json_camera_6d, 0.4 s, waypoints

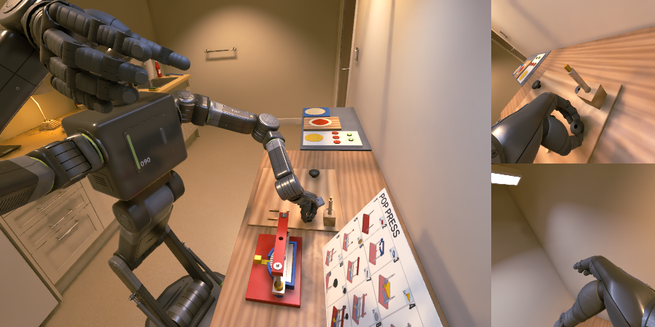R -80 -98 246, 95 32 6, -6 34 -94, 96, tips 15 -12 123, 21 106 124, 4 106 125, -13 107 122, -28 104 102. L 238 201 976, 10 86 51, -67 43 -60, 22, tips 15 -26 124, 24 -63 126, 7 -63 125, -10 -40 60, -21 -39 54. Base. Camera 716, -10 -86 -50
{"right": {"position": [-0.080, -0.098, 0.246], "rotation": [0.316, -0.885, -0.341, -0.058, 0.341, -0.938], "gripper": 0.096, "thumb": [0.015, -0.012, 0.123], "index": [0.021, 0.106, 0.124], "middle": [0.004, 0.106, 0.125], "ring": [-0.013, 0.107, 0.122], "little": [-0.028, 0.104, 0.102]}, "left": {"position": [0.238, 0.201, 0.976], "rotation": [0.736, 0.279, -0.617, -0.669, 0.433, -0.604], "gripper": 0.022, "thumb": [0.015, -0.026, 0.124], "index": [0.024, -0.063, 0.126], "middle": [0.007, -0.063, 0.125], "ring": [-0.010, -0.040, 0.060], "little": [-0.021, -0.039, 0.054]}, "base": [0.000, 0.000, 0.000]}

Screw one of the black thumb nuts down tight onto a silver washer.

{"right": {"position": [-0.080, -0.098, 0.246], "rotation": [0.315, -0.886, -0.340, -0.059, 0.339, -0.939], "gripper": 0.096, "thumb": [0.015, -0.012, 0.123], "index": [0.021, 0.106, 0.124], "middle": [0.004, 0.106, 0.125], "ring": [-0.013, 0.107, 0.122], "little": [-0.028, 0.104, 0.102]}, "left": {"position": [0.237, 0.191, 0.970], "rotation": [0.736, 0.279, -0.616, -0.669, 0.433, -0.604], "gripper": 0.008, "thumb": [0.017, -0.040, 0.121], "index": [0.023, -0.056, 0.124], "middle": [0.006, -0.057, 0.123], "ring": [-0.009, -0.041, 0.057], "little": [-0.021, -0.040, 0.052]}, "base": [0.000, 0.000, 0.000]}
